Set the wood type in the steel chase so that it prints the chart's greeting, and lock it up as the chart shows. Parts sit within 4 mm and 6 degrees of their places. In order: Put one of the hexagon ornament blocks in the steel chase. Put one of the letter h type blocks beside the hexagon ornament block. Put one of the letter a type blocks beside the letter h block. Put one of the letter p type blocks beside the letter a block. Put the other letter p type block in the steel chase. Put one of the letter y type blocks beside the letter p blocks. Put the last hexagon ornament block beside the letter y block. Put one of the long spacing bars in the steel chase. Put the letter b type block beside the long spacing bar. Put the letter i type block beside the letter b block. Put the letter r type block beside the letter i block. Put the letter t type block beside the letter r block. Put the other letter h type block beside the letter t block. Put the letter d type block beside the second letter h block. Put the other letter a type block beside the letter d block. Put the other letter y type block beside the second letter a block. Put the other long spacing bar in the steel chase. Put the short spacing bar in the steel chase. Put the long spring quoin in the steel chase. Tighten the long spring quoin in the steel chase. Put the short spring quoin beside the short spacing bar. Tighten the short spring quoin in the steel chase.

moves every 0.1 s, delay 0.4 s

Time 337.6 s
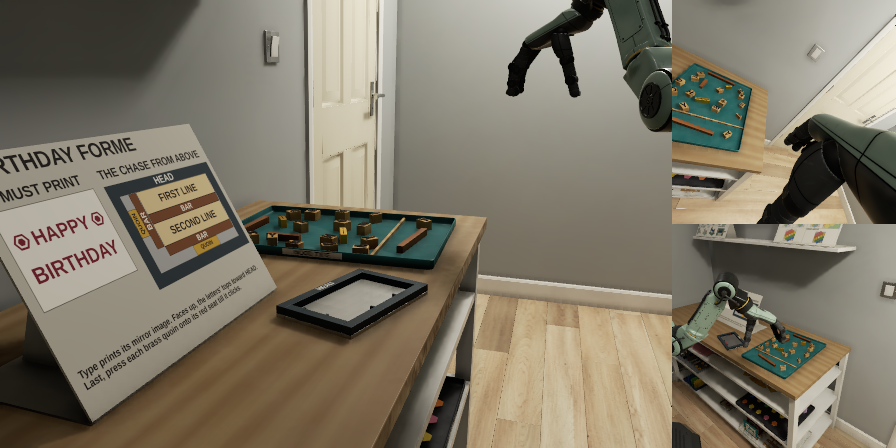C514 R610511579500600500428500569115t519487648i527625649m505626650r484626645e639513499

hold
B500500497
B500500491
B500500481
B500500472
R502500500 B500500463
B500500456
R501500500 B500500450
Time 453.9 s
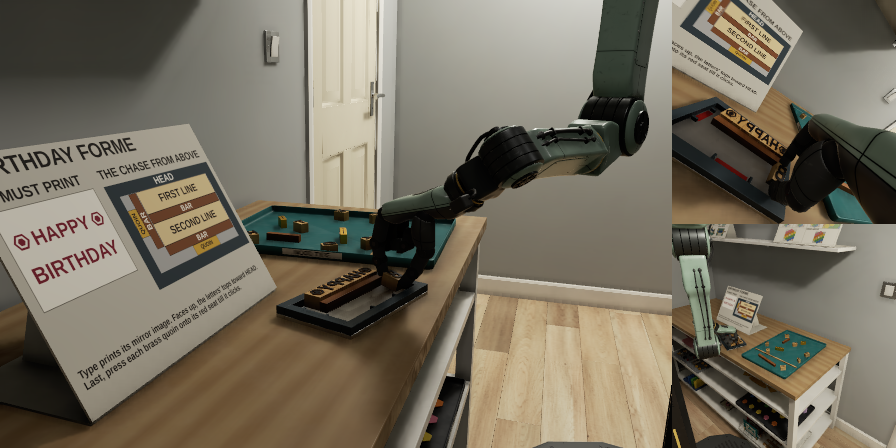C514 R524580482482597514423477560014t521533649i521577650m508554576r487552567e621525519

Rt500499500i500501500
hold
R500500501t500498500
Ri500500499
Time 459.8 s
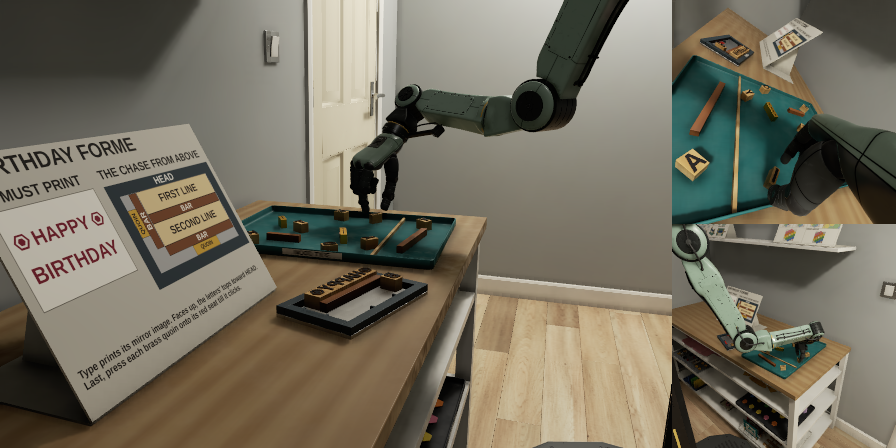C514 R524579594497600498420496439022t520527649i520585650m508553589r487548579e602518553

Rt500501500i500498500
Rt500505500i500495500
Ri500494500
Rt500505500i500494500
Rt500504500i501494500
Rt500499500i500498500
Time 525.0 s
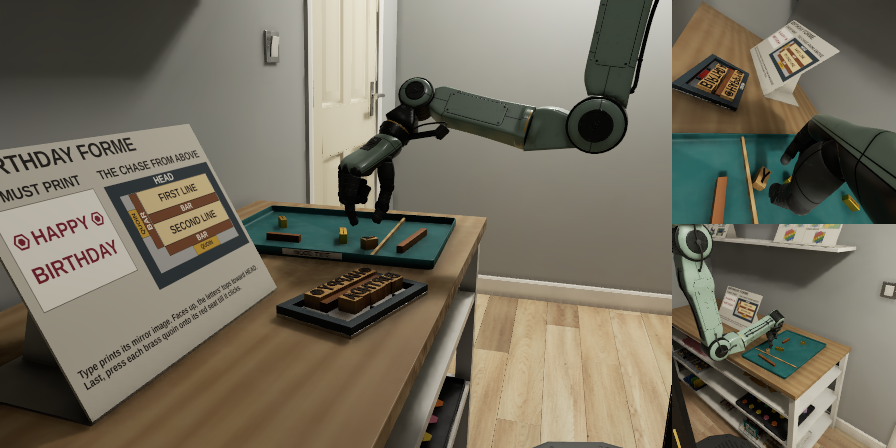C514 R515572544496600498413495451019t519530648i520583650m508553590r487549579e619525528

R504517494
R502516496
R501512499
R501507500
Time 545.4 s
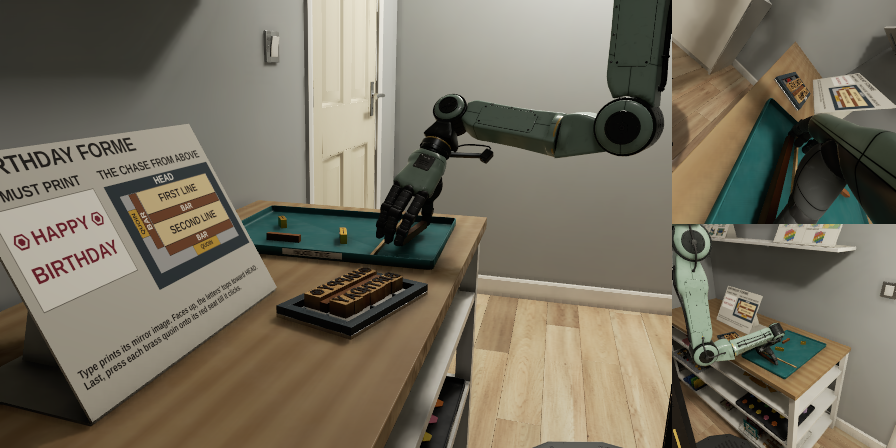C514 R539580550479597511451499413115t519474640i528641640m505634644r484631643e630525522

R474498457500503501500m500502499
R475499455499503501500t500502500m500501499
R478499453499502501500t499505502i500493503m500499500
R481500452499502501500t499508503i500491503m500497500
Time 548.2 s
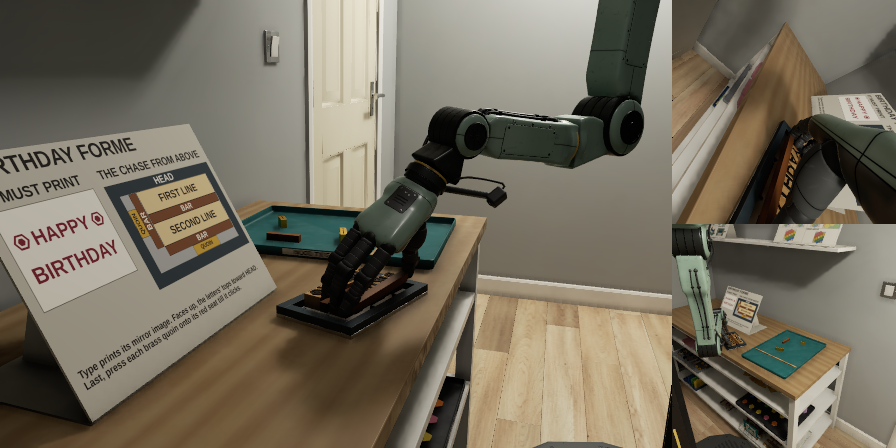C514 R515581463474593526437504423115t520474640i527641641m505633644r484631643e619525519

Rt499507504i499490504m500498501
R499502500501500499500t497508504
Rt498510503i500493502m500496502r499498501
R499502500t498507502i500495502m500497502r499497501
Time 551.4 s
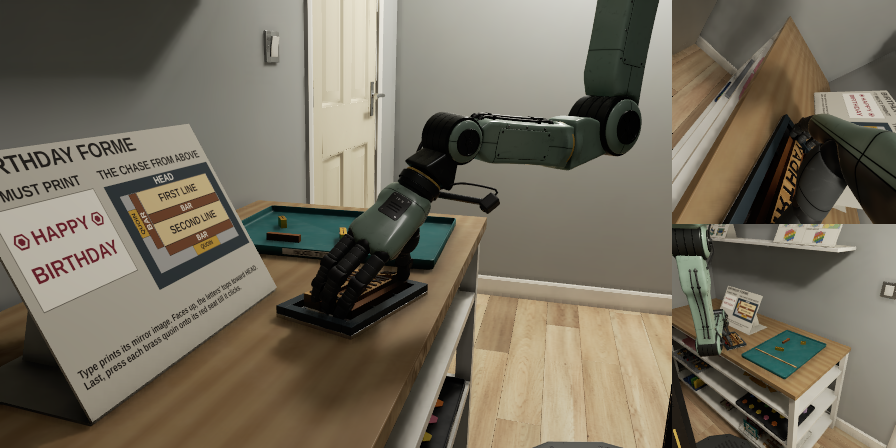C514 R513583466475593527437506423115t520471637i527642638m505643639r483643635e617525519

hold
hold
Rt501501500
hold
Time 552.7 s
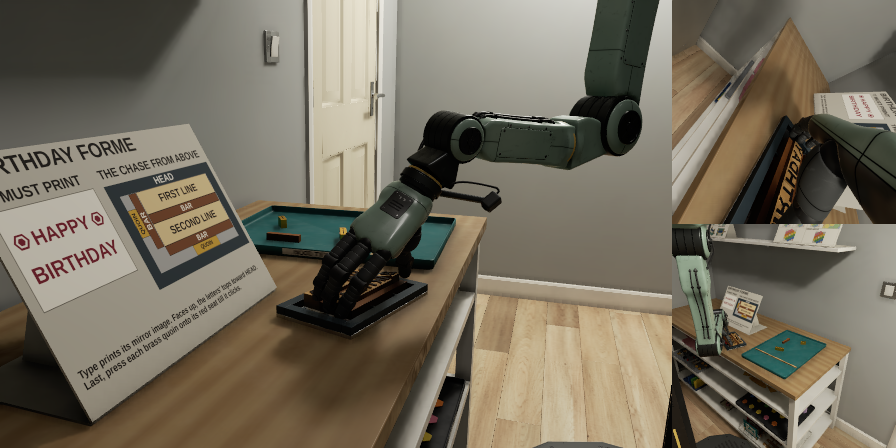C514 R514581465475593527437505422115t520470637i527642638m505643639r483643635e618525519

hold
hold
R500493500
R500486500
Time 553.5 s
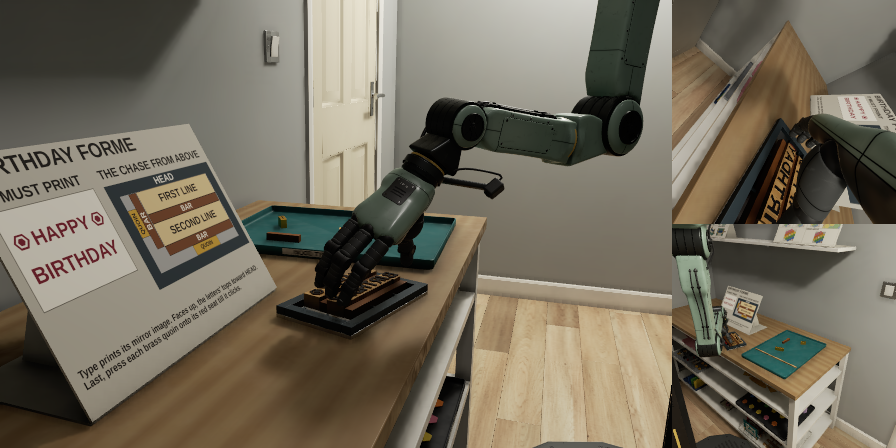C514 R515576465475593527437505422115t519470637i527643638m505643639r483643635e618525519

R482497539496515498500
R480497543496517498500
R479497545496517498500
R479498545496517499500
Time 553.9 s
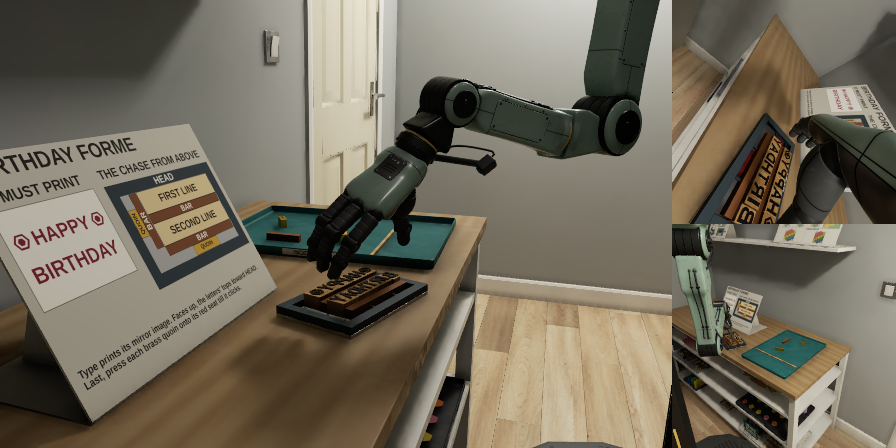C514 R511570474480594526429504430115t519470637i527643638m505643639r483643635e617525520

R479499545496517499500
R480500544496517499500
R480500545495518500500
R479500545495517500500
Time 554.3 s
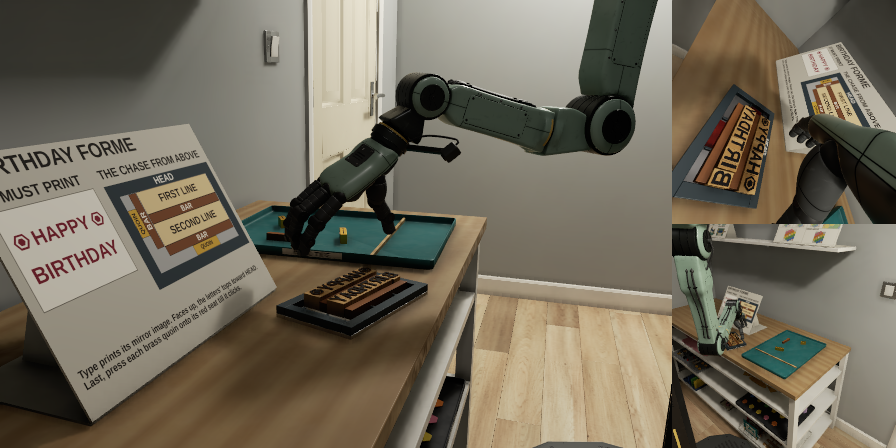C514 R502569494490597523413502451115t519470637i527643638m505643639r483643635e614525521

R480501545496517500500
R479501545496517501500
R479502545496517502500
R479502546496517502500
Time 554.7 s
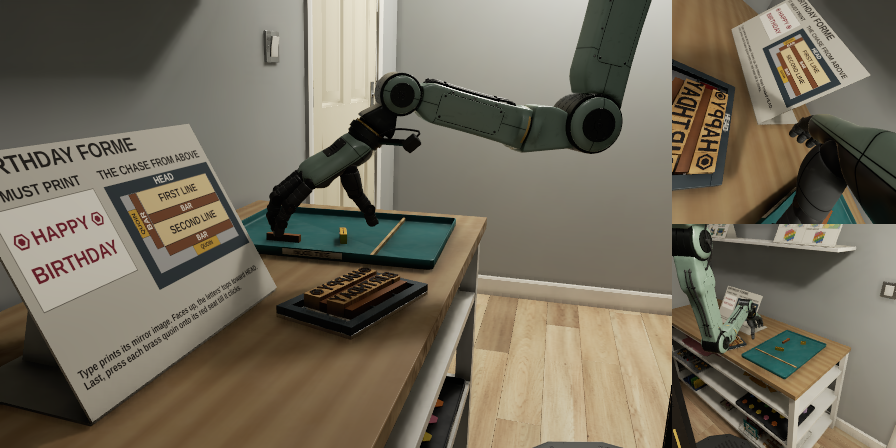C514 R494569514497599516403501475115t519470637i527643638m505643639r483643635e609524523

R480503546496517502500
R480503546496517502500
R480503544496517503500
R482502541497515503500
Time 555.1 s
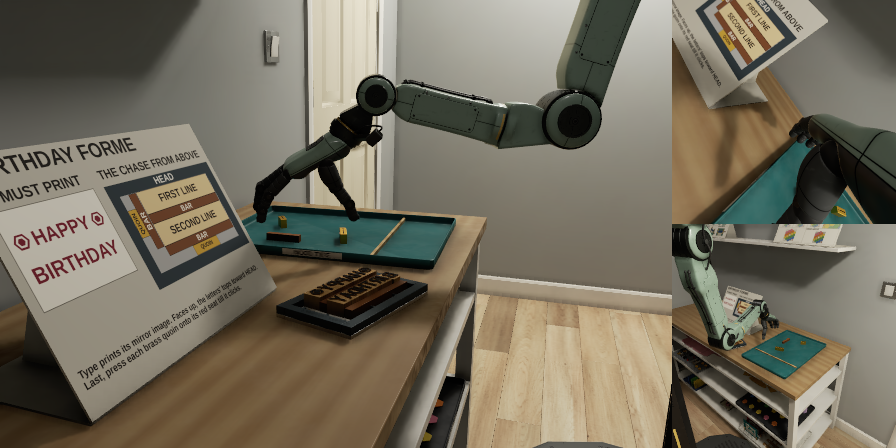C514 R486570532499599510400499498115t519470637i527643638m505643639r483643635e603523525

R487502530498511502500
R492501518499507502500
R496501508
hold
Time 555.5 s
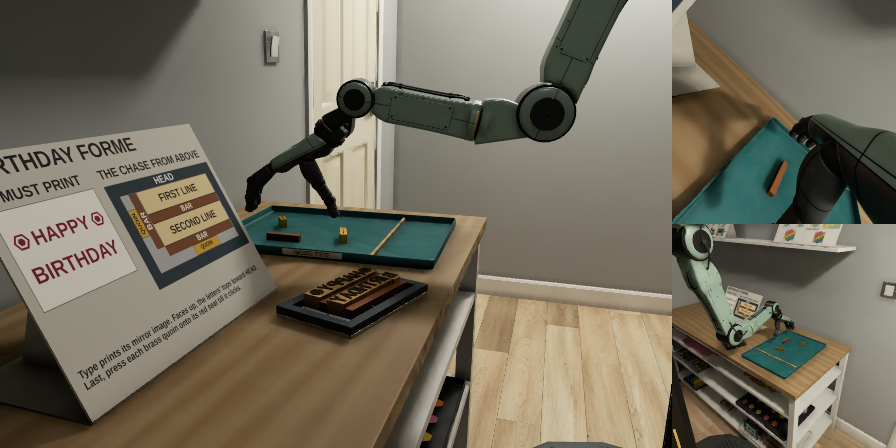C514 R477571551498600503403497524115t519470637i527643638m505643639r483643635e594520530

R500500500
hold
Ri500499500
Rt501502502i499497502m500491502r500498501
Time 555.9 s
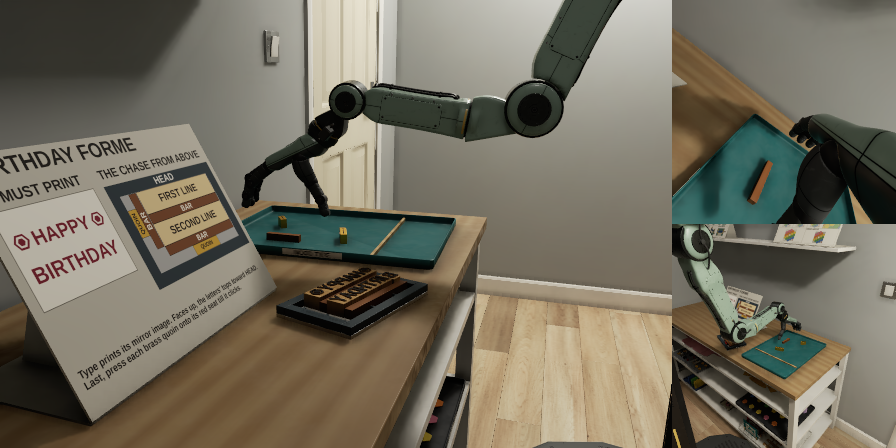C514 R474571559496600501406496533115t519470637i527643638m505643639r483643635e590518533

Rt503506505i496492506m500457501r499478504
Rt499512508i494485509m501424479r501427492
Rt499515508i494483509m503425456r502413462
Rt502511506i496490505m503455453r503435443
Rt500507503r502475459
Rt500502501r502495479
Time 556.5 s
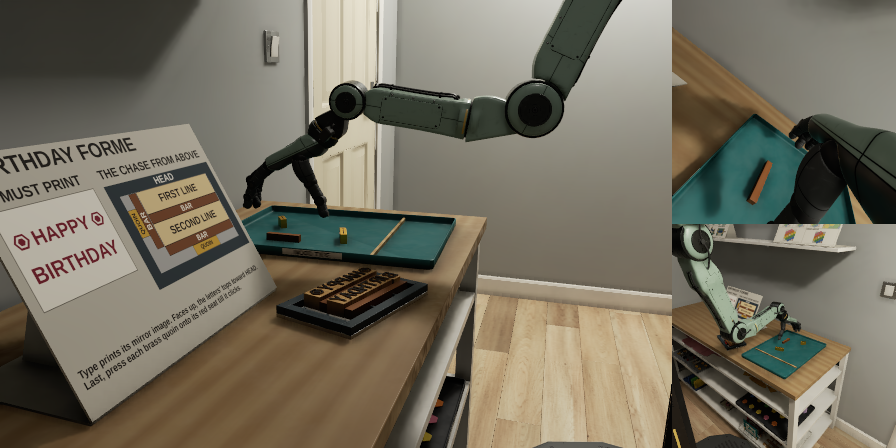C514 R474571559496600502406495533115t521475642i523635644m504598638r483613639e590518533

Rm500499496r501499492
hold
Rt500502501i500498501r500500498
R500501499t500505501i500495501
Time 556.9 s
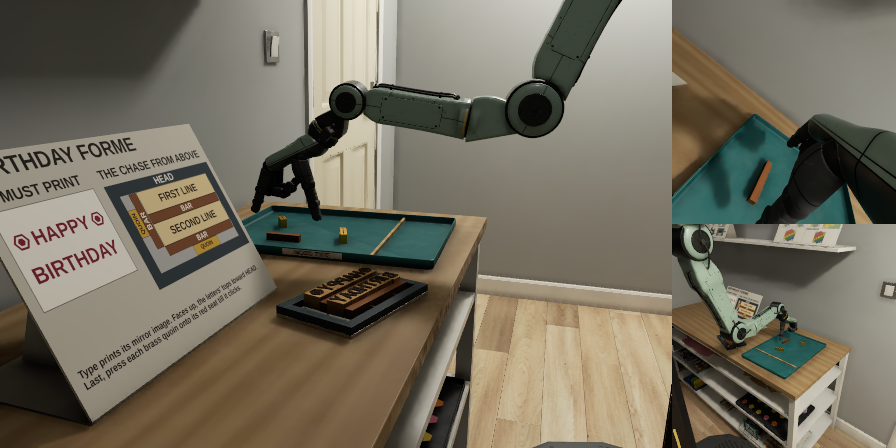C514 R474571559496600502406495533083t520487647i520624649m508553592r486548585e590518533

R499502498t500508501i500492501
R499503497t500511501i500490500
R499504496499501500500t500510501i500490500
R499505496i500496500
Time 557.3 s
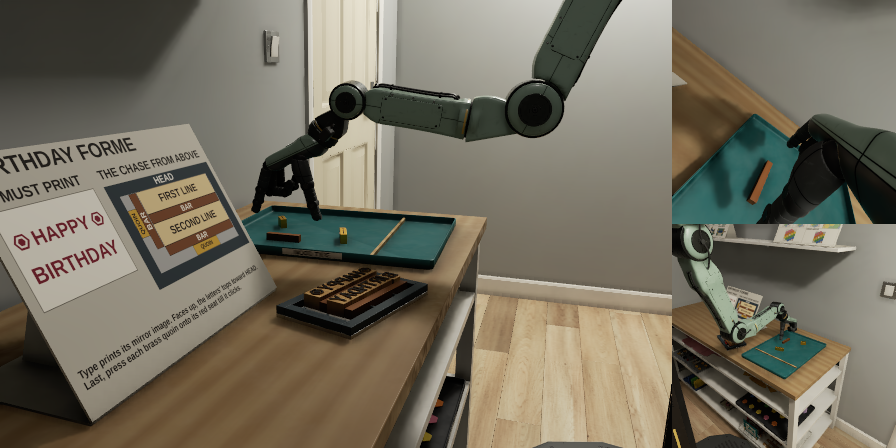C514 R474572559496600502406495533081t520487648i520622649m508553589r487548580e590518533

R498506496t500505499i500496500
R498506497t500503498i500497500
R499506497t500496499i500498500
R500506498t500502500i500493500m500500499r500500499
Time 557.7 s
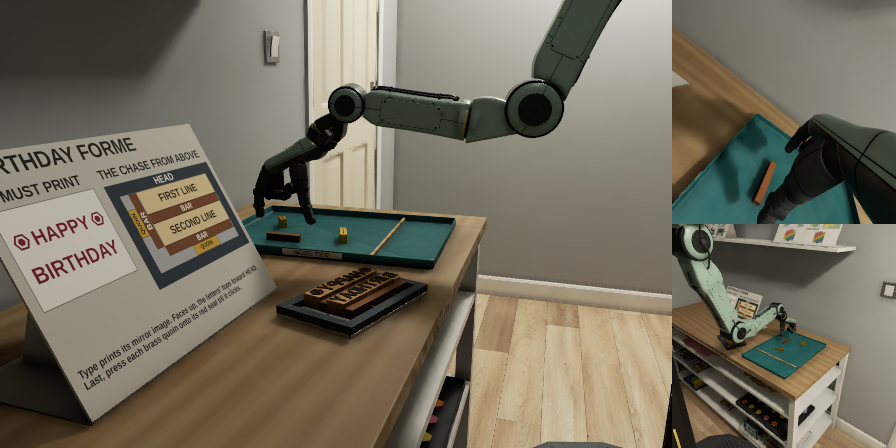C514 R474574557496600501406496533061t520501651i520609650m508553589r487548580e590518532

R500507498i500499500m501500500r500501500
R500507499t500502500i500498500
R500507500t500507500i500496500m500500498r500500499
R500507500t500502500i500502500m499500500r500499500
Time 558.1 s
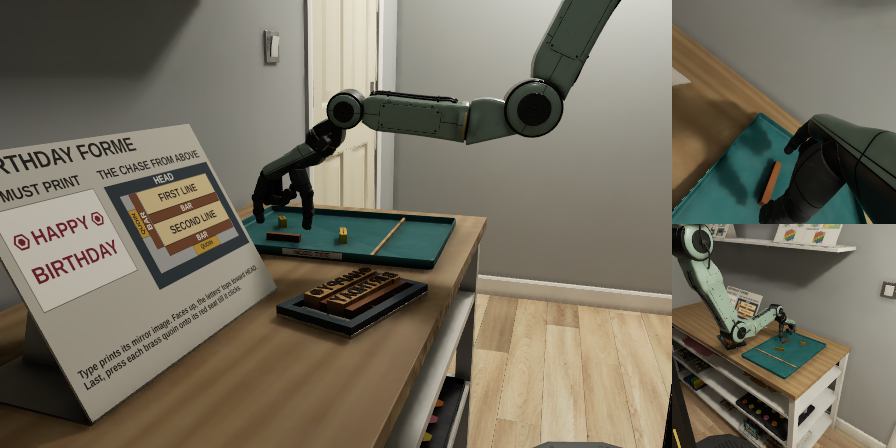C514 R473576556496600501406496533059t520501649i520607650m508553589r487548580e590518532

R500507500
R500507500m500500502r500500501
R500506500
R500505500
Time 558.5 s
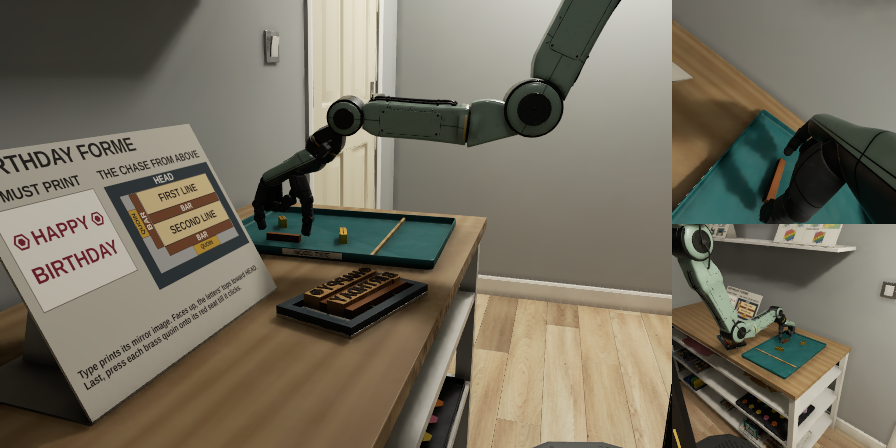C514 R473579555496600501406496533052t520506649i520602650m508553588r487549579e590518532

R500503500
R500501500
Rt499500500
hold
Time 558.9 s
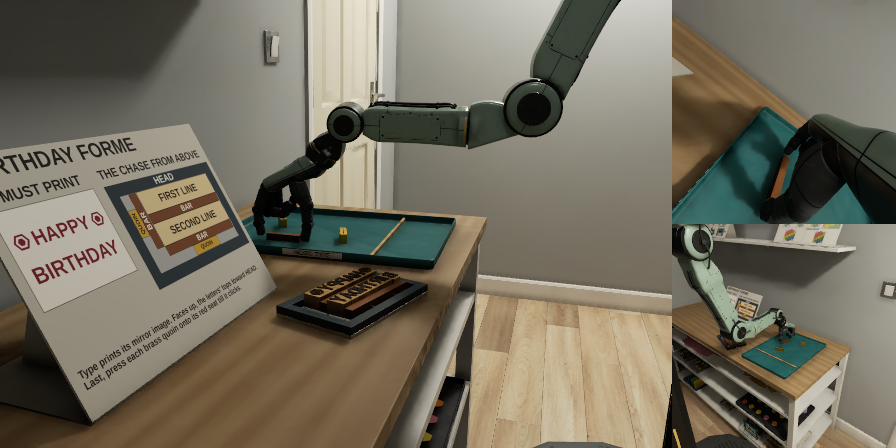C514 R473582555496600501406496533054t520506649i520606650m508553590r487548580e589518532

Rt499500499
Ri500499500
Rt500504500i500495500
Rt500506500
Rt500507500i500495500
Ri500495500
Rt500505500i500495500
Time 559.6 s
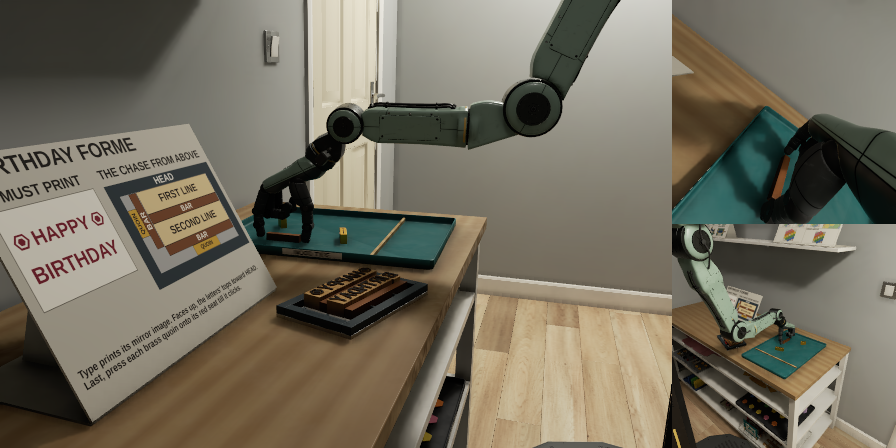C514 R473583555496600501406496533054t520506648i520606650m508553590r487548580e589518532

Rt500502500i500499500
Rt500506500i500497500m500500499r500500499
Rt500510500i500493500m500499496r500500496
Rt500512500i501490500
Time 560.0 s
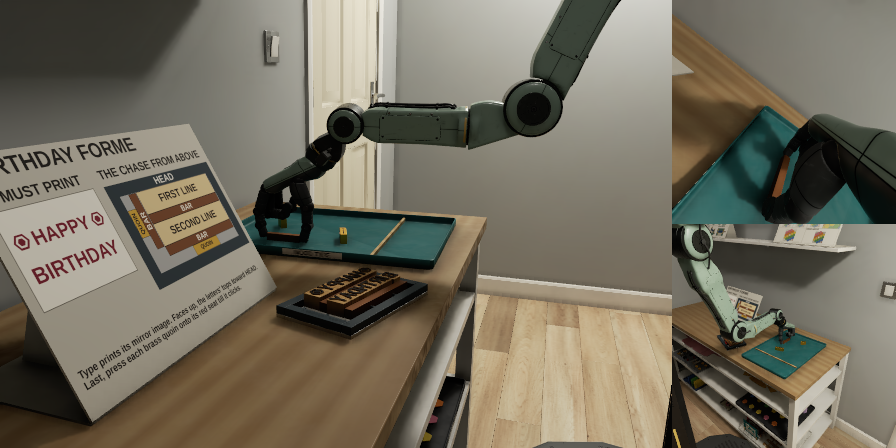C514 R473583555496600501406496533047t520510648i520600650m508553590r487548580e589518532

R500500500m500500496r500500496
R500494500t500512499i501489499m500500496r500500497
R500486500m500500496r500500497
R501479498m500500496r500500497
R503476494t501512500m500500496r500501497
R509482483500502500500
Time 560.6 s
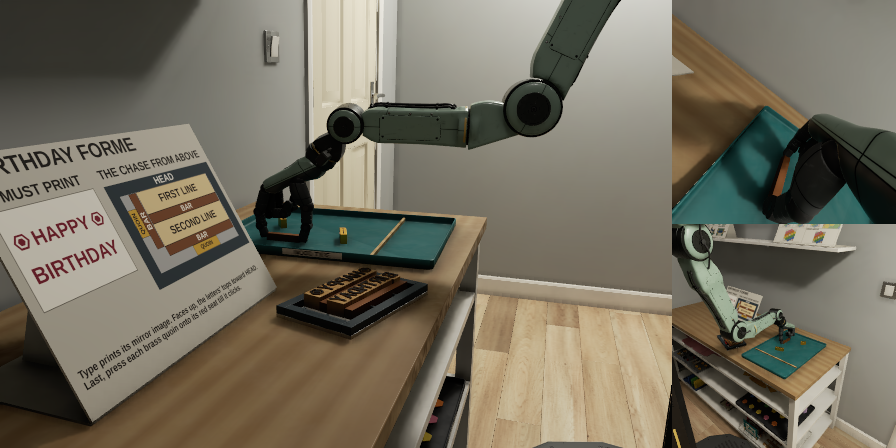C514 R473583555496600501406496533045t520512649i520599650m508552586r487548576e589518532

R515492472500503499500m500500496r500501497
R520497462500503499500
R522498456500504500500m500501497r500501497
R522499453500504500500
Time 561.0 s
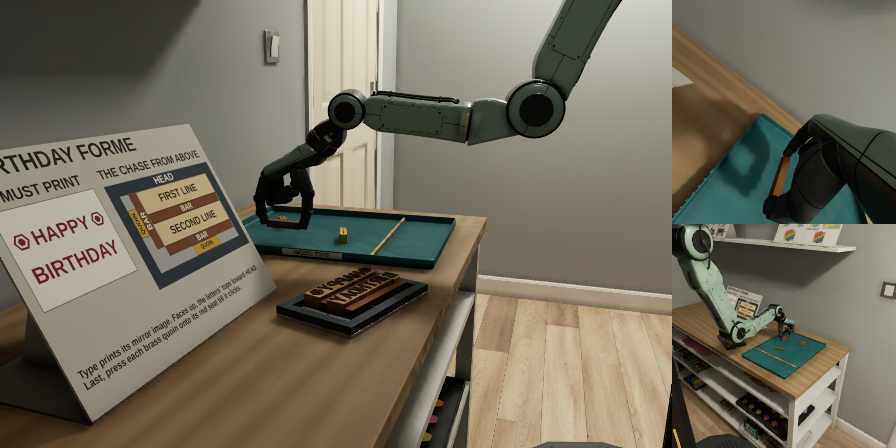C514 R474574554495600501406495533045t519512648i519599650m508552581r487549572e591519531

R521500452500504499500
R519500451500504499500m500501500r499501499
R517500450499504499500
R515502450499504499500
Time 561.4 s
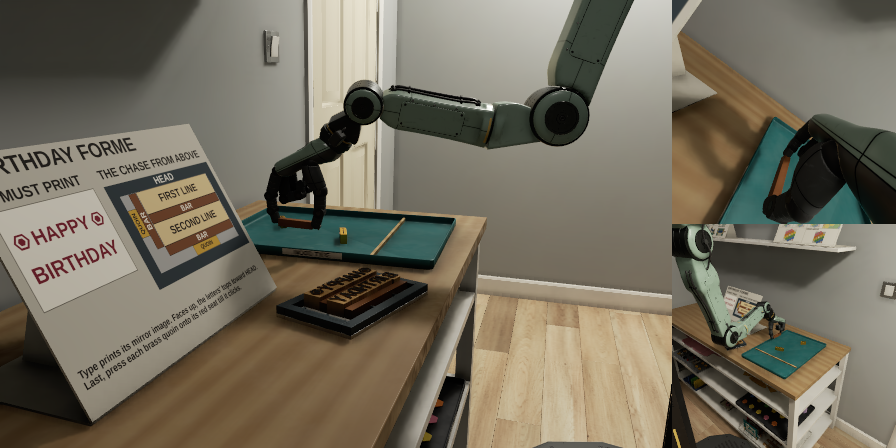C514 R482571538495600502408495539045t519512649i519599650m508553577r487550569e600522526

R512501449500504500500
R509501448500504500500
R506502448499504499500
R504504448499504499500
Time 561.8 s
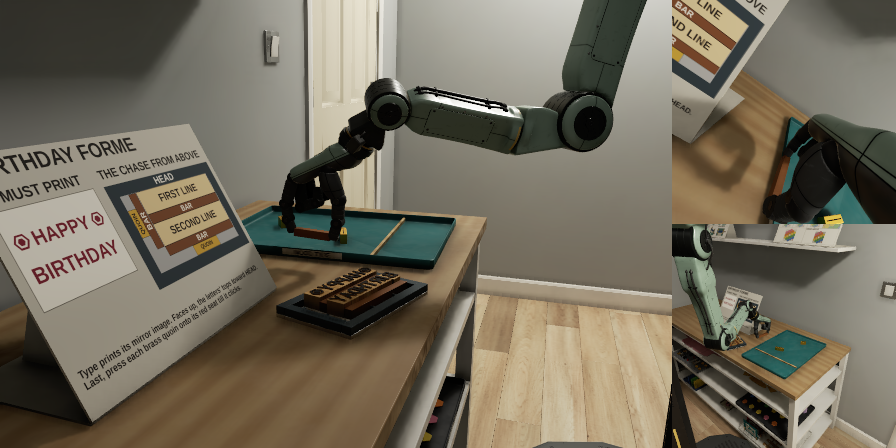C514 R490571516496600502411495545045t519512649i519599650m508554576r486551567e606523521

R502503448500504499500
R501503448500504499500
R499503448499504500500
R498504450499504500500
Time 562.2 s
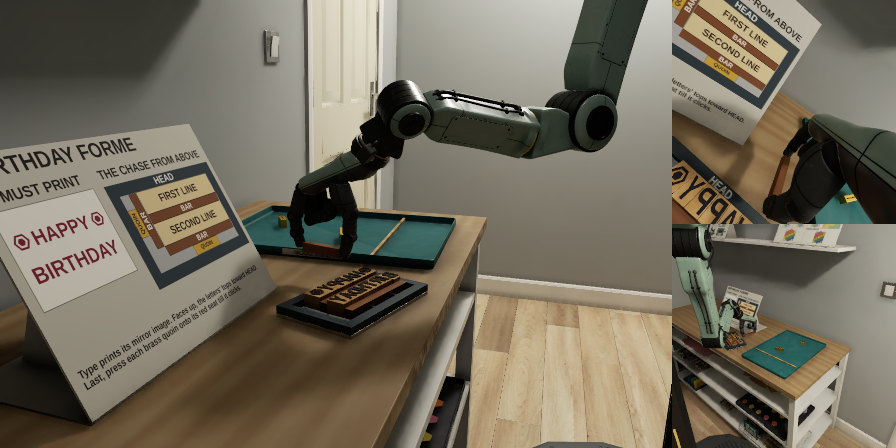C514 R495572493496600503414495551045t519512649i519599650m508554576r486551567e604523514

R497503455500503499500
R498502466499502499500
R499501479499502500500
R500500491
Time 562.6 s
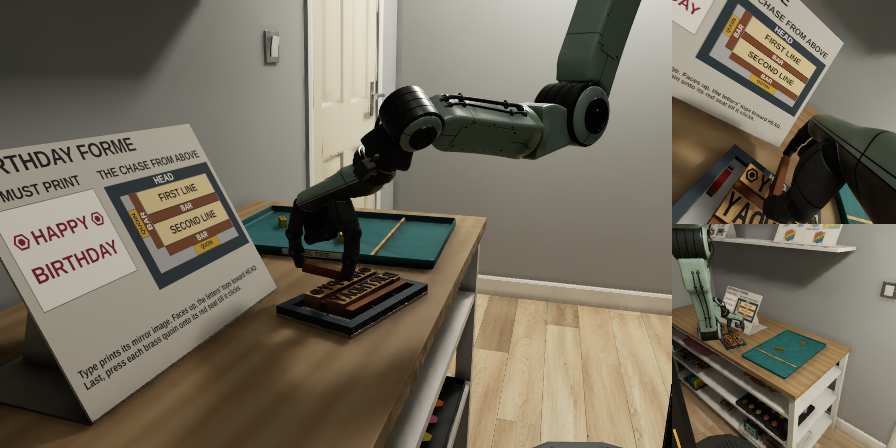C514 R495574470496600503418495556045t519512649i519599650m508554576r486551567e596519503

hold
R500500501
hold
hold
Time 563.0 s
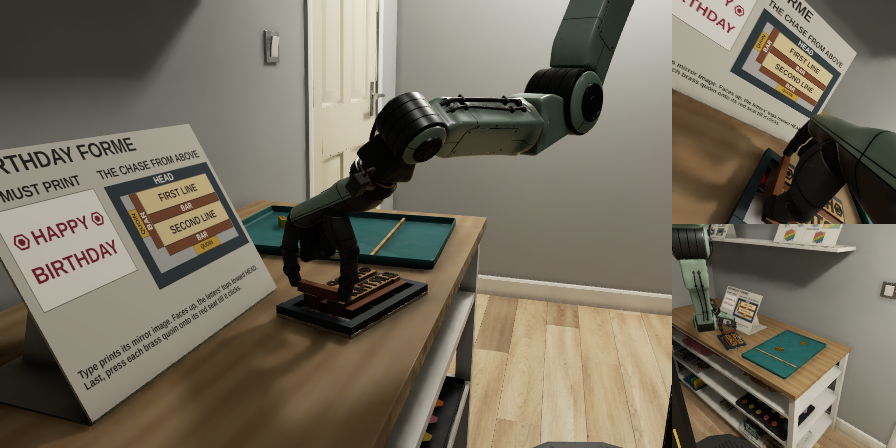C514 R494575454496600503420495560045t520512649i519599650m508554576r486551567e589513492

hold
R501502500502500502500
R502506499503500504500
R502510499503501505500
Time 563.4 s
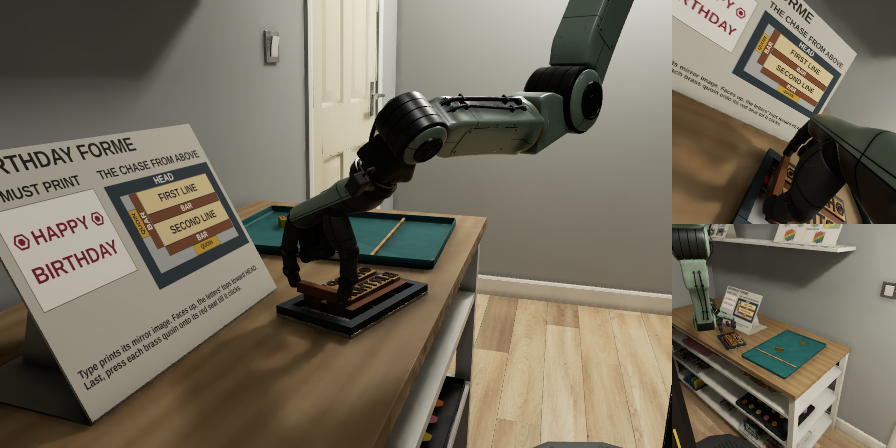C514 R494575454496600503420495560045t520512649i519599650m508554576r486551567e589513492

R501512499503501504500
R501510500
R502507502
R503503504500500501500
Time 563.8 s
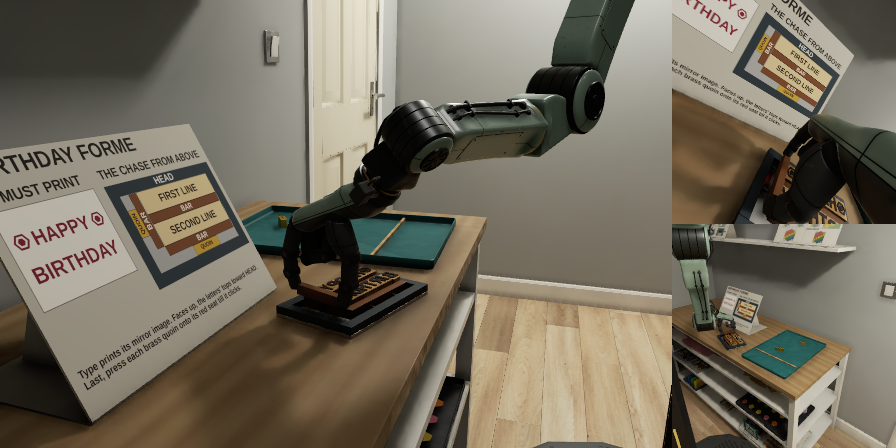C514 R494577454492599506421489560045t520512649i519599650m508554576r486551567e590513492

R504502505501500501500
R503502503502500502500
R502501500502500503500
hold
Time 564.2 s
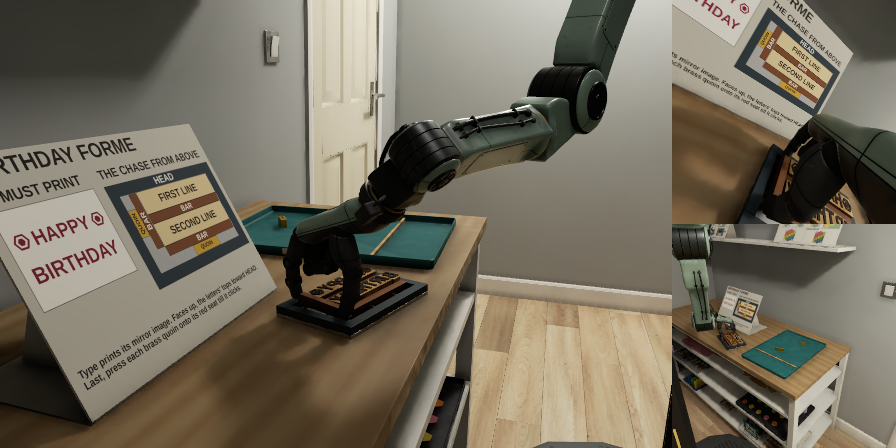C514 R494580454490599508421487560045t520512649i519599650m508554576r486551567e590513491

hold
hold
Rt500506500i500494500
Rt500501500i500500501
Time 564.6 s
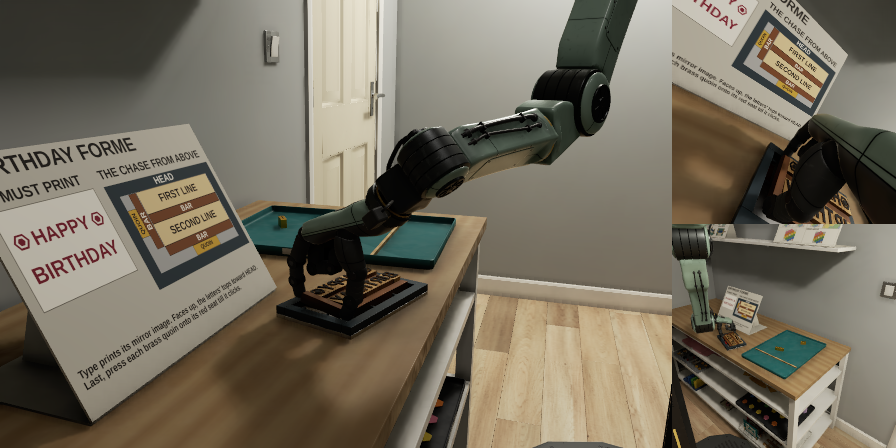C514 R495580455487599510422483560045t520512649i519599650m508554576r486551567e592514492

Rt500499500i500501500
hold
Rt500498500i500500499
Rt500497500
Rt500494500i500503500
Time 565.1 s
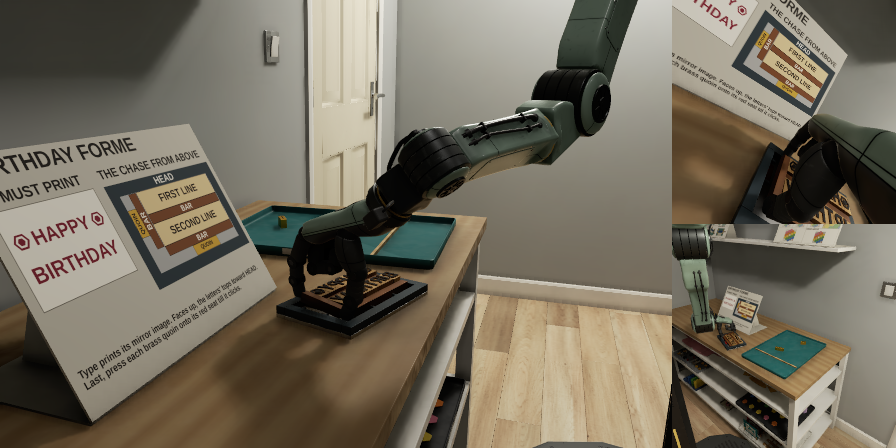C514 R495580455487599510422483560046t520512649i519601650m508554576r486551567e592514492

hold
Rt500493500
Rt500492500
R500502500
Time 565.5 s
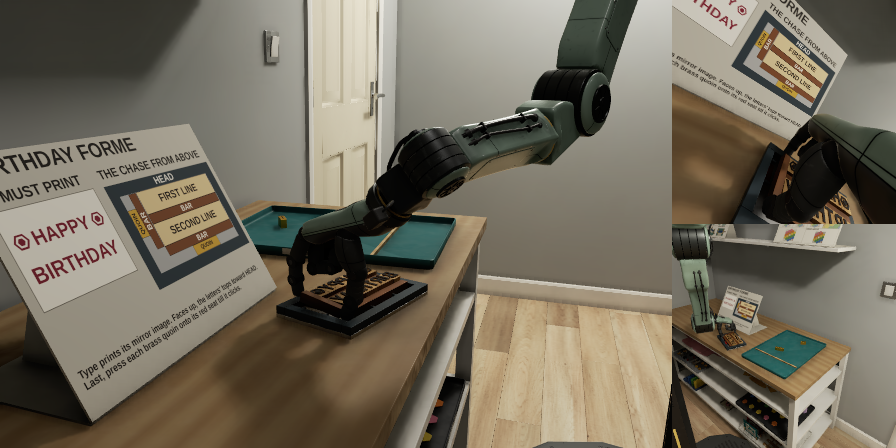C514 R495580455487599510422483560047t520512649i519602649m508554576r486551567e592514492

R499502501t499492499
R498502502t499492499
R498502502
R499502501
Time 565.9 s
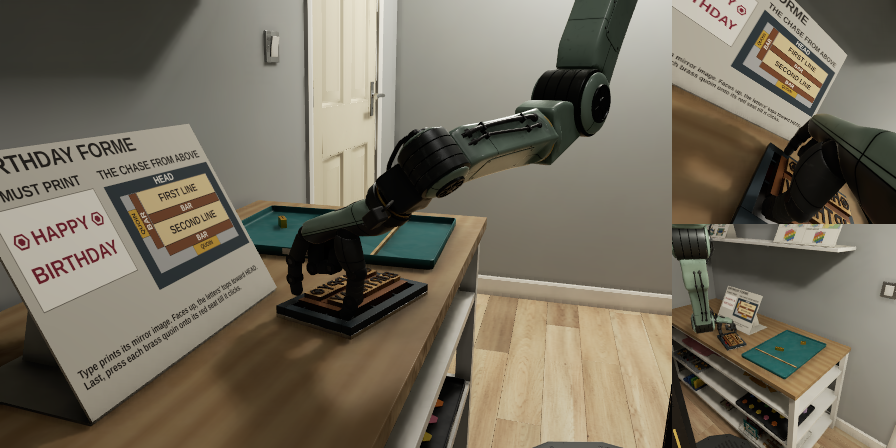C514 R495580455487599510422483560050t520510649i519605650m508554576r486551567e592514492

R501502499
R502499499
R502495499t499496500
R501487499t499499500
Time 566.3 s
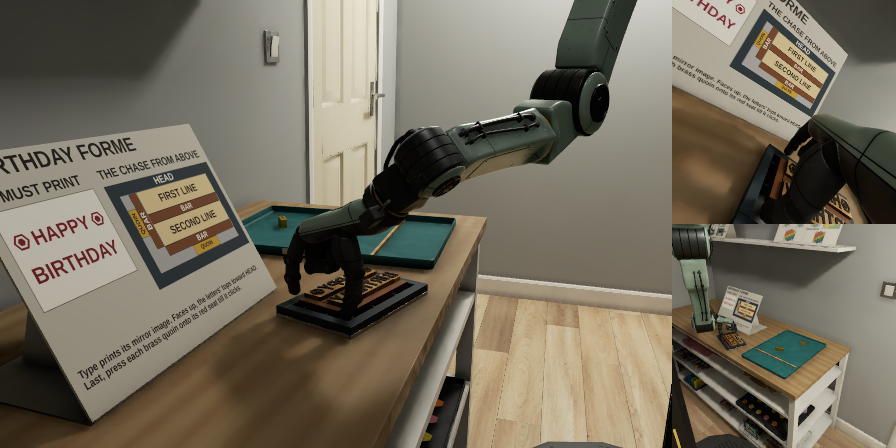C514 R494580456487599510422484560055t520506648i519605650m508554576r486551567e591514492

R501479500t500501501
R500478500t500503501m500500501r500500501
R500484500t500505500i500499500m500499506r500498506
R500491500m500498509r501497508
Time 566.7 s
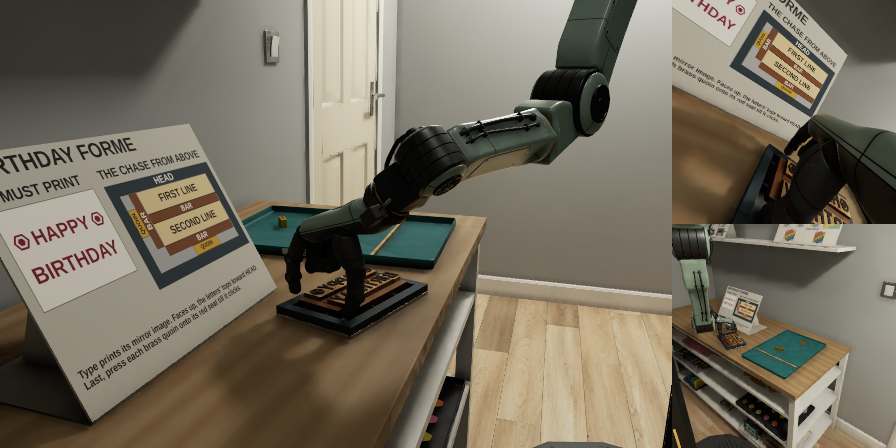C514 R495580456487599510422483560058t520503648i519605650m508554576r486551567e592514492

Rm500498509r501497508
Rt500501500m500500507r501499506
Rr500500504
Rm500501503r500501503
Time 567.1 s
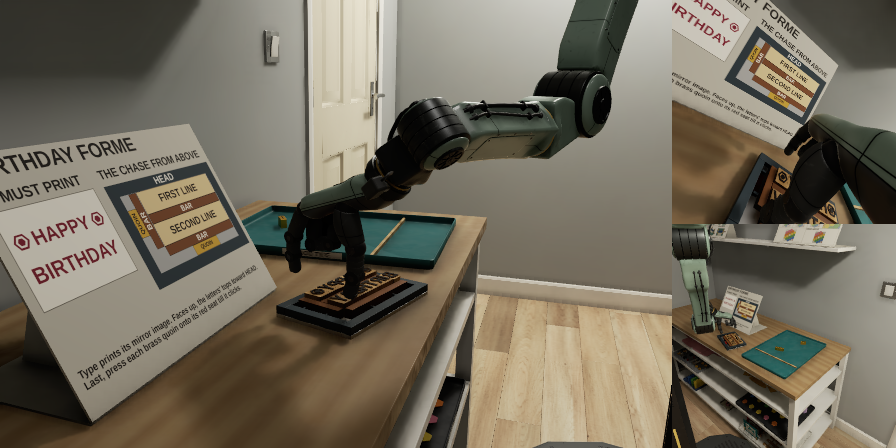C514 R495571456487599510422483560054t519506649i519604650m508553580r486550571e593515493

R500500503501499500500t500504500i500496500m500500502r500500502
R500500507501496500500t500505500i500494500
R501499515500490499500t500505500
R502498526501484498500
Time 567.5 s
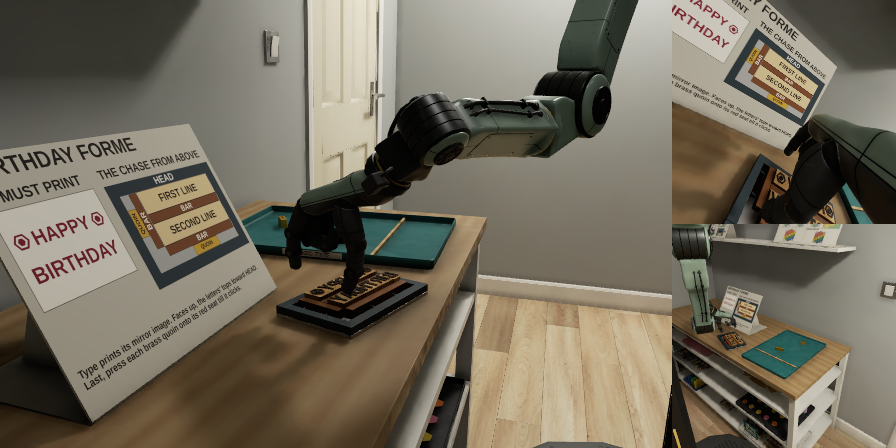C514 R495570456487599510422483560051t519508649i519604650m508552588r487548578e593514493

R503499534501480498500t500506500i500494500m500500498r500501498
R503499538501477498500t500499500i500499500m500501500r499500500
R503498539502476498500t500501500i500501500m500500501
R503498536502477499500t500499500m500500501r500500501
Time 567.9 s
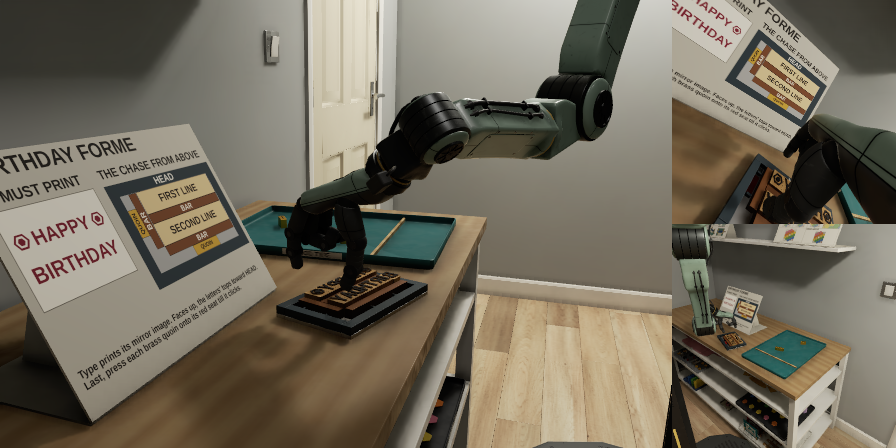C514 R495570461487599510415484551044t519512649i519599650m508552590r487548580e598519501

R503499533502479499500
R503499532502480499500
R502499531502481499500
R502500530503482500500
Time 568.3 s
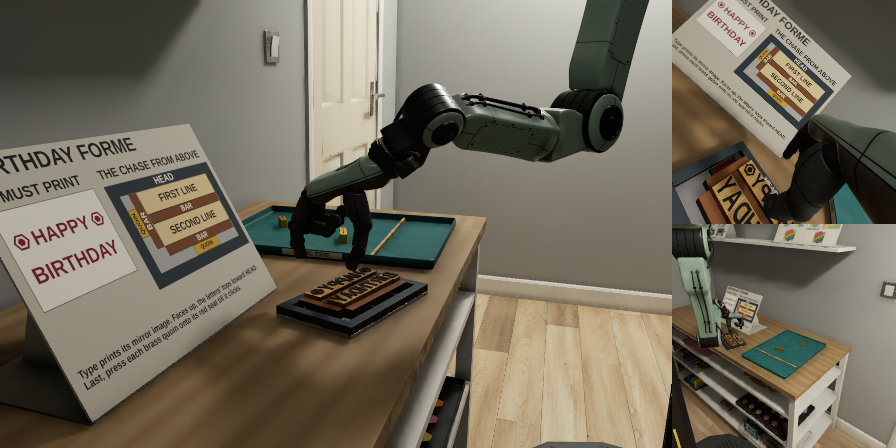C514 R496569477487599508403486518042t520514649i519597650m508553590r486548579e610524515

R503500529503482500500
R503500529502482499500
R502500529502481499500
R502501530503481500500
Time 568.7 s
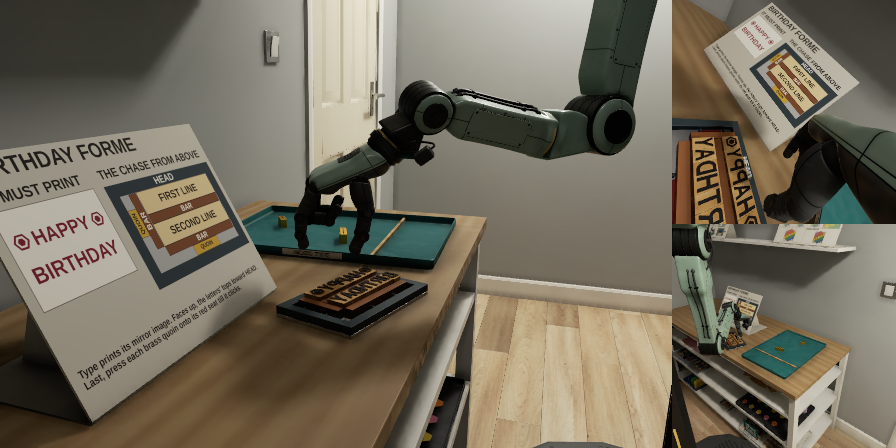C514 R498569489487599507401488490042t519514649i519598650m508553590r487549580e616525520

R502501531503481500500
R503501531503481500500
R503500532503480500500
R503501534503478500500
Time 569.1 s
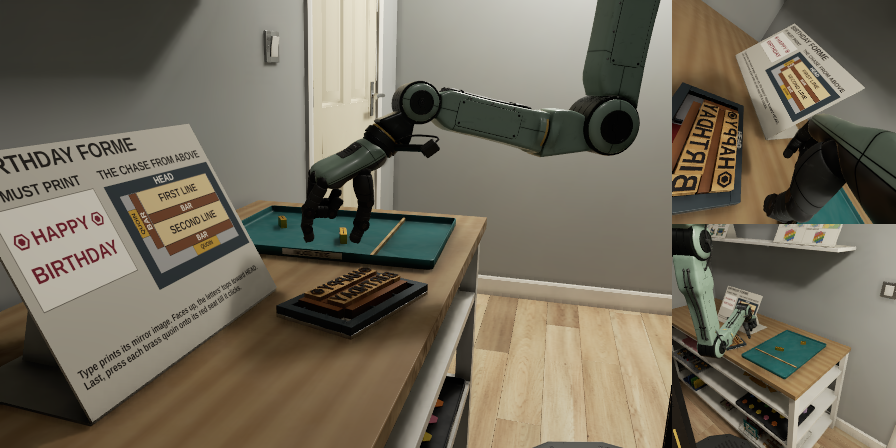C514 R499569504485599506410489459042t519514649i519598650m508553590r487549580e618525524

R503502537503476500500
R503502541503474501500
R504503545504472501500
R504503546504472501500
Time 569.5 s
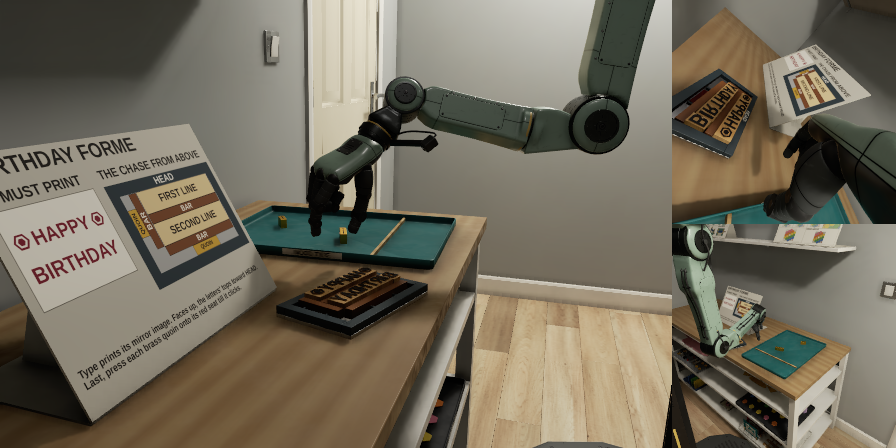C514 R500569518482598505427490433042t519514649i519598650m508553590r487549580e613525527

R504503545503472501500
R503503541503474500500
R503503535503478500500
R502502524502485500500
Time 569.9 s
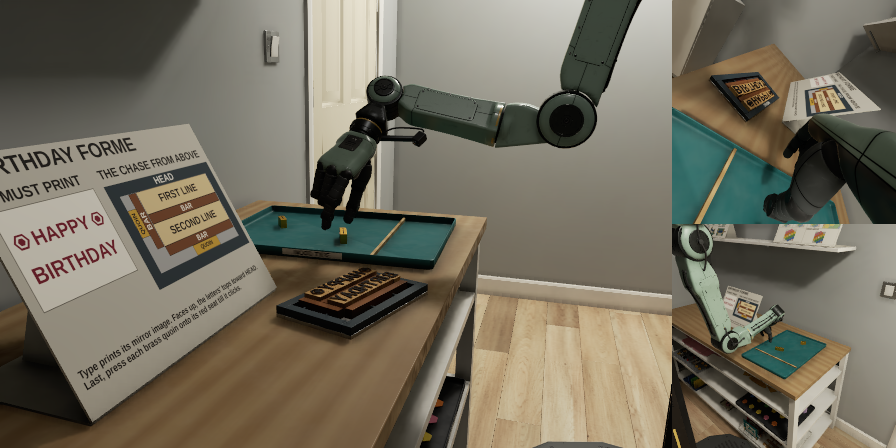C514 R502570537478597502460493409042t519514649i519598650m508553590r487549580e600521535

R502501515501491500500
R501500507501495499500
hold
hold
